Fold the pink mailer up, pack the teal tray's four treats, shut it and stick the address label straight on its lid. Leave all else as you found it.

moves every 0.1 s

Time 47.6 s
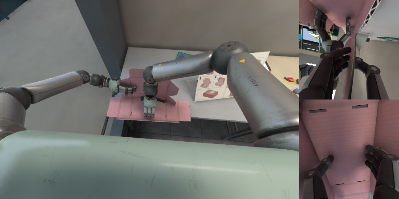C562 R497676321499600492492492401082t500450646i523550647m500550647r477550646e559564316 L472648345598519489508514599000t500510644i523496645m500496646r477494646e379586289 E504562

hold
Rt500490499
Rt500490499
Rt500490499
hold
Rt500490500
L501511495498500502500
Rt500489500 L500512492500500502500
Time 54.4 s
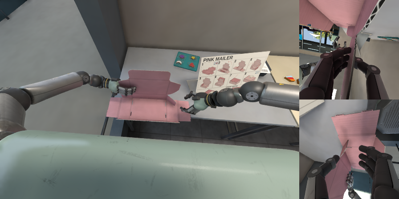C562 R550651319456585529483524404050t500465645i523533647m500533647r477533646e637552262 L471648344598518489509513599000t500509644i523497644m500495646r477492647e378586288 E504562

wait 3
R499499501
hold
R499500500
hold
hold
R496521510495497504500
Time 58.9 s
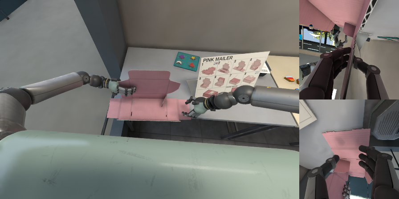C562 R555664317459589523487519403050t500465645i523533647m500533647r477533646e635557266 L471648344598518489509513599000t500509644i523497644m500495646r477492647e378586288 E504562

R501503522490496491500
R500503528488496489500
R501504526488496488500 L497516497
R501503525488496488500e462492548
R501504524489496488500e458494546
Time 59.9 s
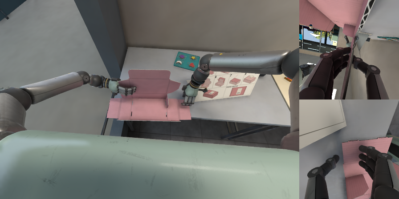C562 R557675337489599487500487401050t500465645i523533647m500533647r477533646e603556303 L471648344598518489509513599000t500509644i523497644m500494646r477492647e379586288 E504562

R500510499
hold
R499504499
Rt500499500
hold
Rt500498501
Rt500497501
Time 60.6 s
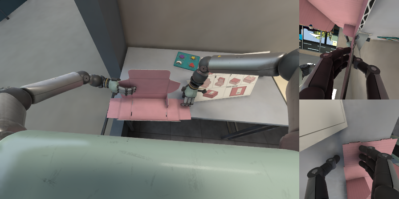C562 R557677338489599489500489401048t500467644i523533647m500533647r477533646e603557303 L471648345598518489509513599000t500509644i523497644m500494646r477492647e379586289 E504562

hold
hold
R500501496t500497501
R501499493t500496501
R501499490499501500500t500497501
R500499489t500499501
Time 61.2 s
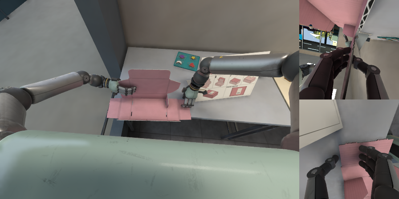C562 R557676335489599488499488401052t500463645i523533647m500533647r477533646e604557302 L471648344598518489509513599000t500509644i523497644m500494646r477492647e379586288 E504562

R499500489499502500500
R499500490500502500500t500501500
R499500490500502500500
R499498491499502500500t500502500
R499487495499502500500t500503500
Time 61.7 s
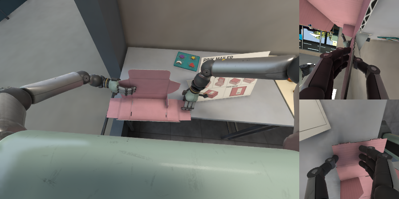C562 R557675330489599488496488401053t500463646i523533647m500533647r477533646e607557300 L471648344598518489509513599000t500509644i523497644m500494646r477492647e379586289 E504562

R499475497501501501500
R498475484506501503500t500503499
R496482466510502505500t500501499
R495491456514503508500
R494498455516503509500e539507451
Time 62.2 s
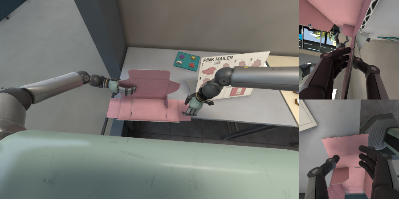C562 R555666316480598506492504400050t500466645i523533647m500533647r477533646e623553286 L471648344598518489509513599000t500509644i523497644m500494646r477492647e379586289 E504562

R494502454516503509500e536515444
R494502458514502508500e531520441
R497501474509502505500
R499500491
R499501500500500501500
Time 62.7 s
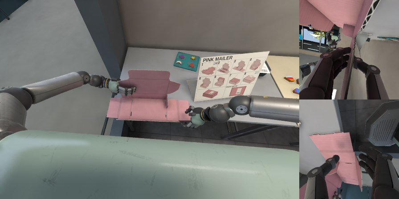C562 R553666302471593523487520403050t500465645i523533647m500533647r477533646e635559265 L471649345598518489509513599000t500509644i523497644m500494646r477492647e379586289 E504562

hold
hold
hold
hold
hold
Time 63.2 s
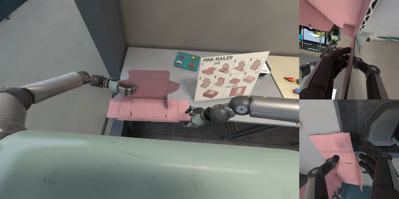C562 R553666302471593523487520403050t500465645i523533647m500533647r477533646e635559264 L471649345598518489509513599000t500509644i523497644m500494647r477492647e379586289 E504562

R497504481502499501500
R494508462504499502500e508513469
R490510456506500502500e508517466
R484511462508500502500e504521472 L497516494
R478512476511502501500e497530483
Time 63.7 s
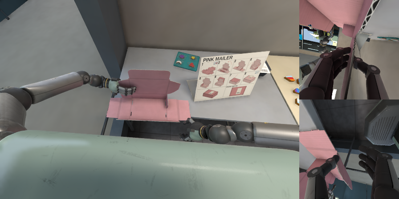C562 R547671285468589532487529405050t500465645i523533647m500533647r477533646e638566252 L471648345598518489509513599000t500509644i523497644m500494647r477492647e379586289 E504562

R474512491513504500500e490540493
R475510500512504500500e484544499
R479507507511504500500
R487501514508503500500 L496516495
R497495522
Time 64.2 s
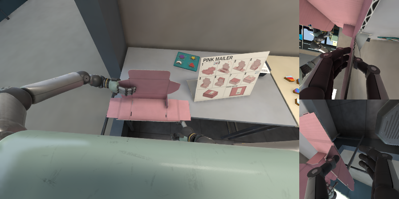C562 R537674287471582549481545413050t500465645i523533647m500533647r477533646e632585252 L471649345598518489509513599000t500509644i523497644m500494647r477492647e379586289 E504562

R499492525499500499500e501488517
R494491523495498498500e498481532
R489490520492497497500e492479544
R487491517490497496500e484480552
R486492514489497496500e476481557
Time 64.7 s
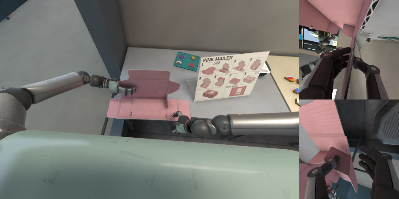C562 R533670298473588538487536408049t500466645i523533647m500533647r477533646e629576269 L471649344598518489509513599000t500509644i523497644m500494647r477492647e379586289 E504562

R485492512488497495500 L497516495
R481492509487497493500t500499501
R477493506487497492500e452497553
R473495500490498493500t500499501e451500545
R473499493494500494500
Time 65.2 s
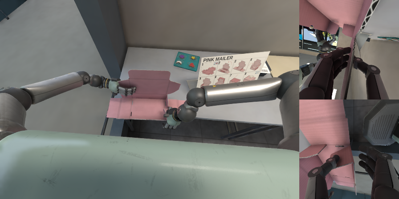C562 R523667300480596520494519402050t500466645i523533647m500533647r477533646e608572296 L471649344598518489509513599000t500509644i523497644m500494647r477492647e379586288 E504562

R476503487t500499500
R480505484
R486506484
R490506487
R495503493
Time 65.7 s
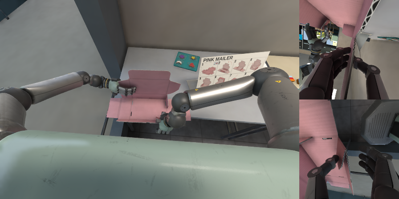C562 R513669293483597518494517402051t500464645i523533647m500533647r477533646e594577303 L471649344598518489509513599000t500509644i523497644m500494647r477492647e379586288 E504562

R500500499t500501499
R507496509
R513492518
R516491521
R516492520
